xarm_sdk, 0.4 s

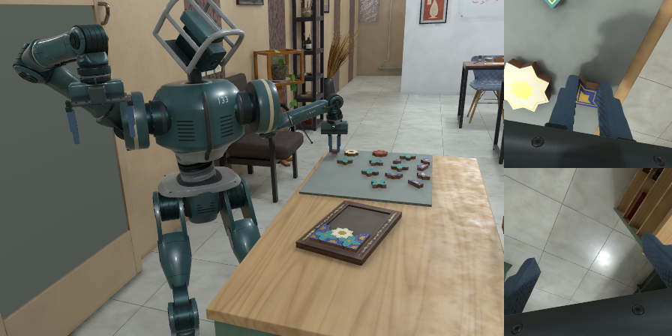R 412 -290 1154, 0 0 -100, 0 100 0, 110. L -172 609 838, -1 2 -100, -55 -84 -1, 22. Base. Camera 1427 -256 1384, -90 28 -32, 31 95 -5
right.set_servo_cartesian([412.4, -290.4, 1153.6, 180.0, 0.0, -180.0])
right.set_gripper_position(850)
left.set_servo_cartesian([-171.7, 609.4, 837.9, -179.3, 0.8, -33.4])
left.set_gripper_position(166)
base.move(0.0, 0.0, 0.0)

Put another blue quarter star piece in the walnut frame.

right.set_servo_cartesian([412.6, -290.6, 1153.7, 180.0, 0.0, -180.0])
left.set_servo_cartesian([-110.6, 589.8, 863.3, -179.3, 0.7, -26.6])
left.set_gripper_position(0)
base.move(0.2, -0.1, 0.0)
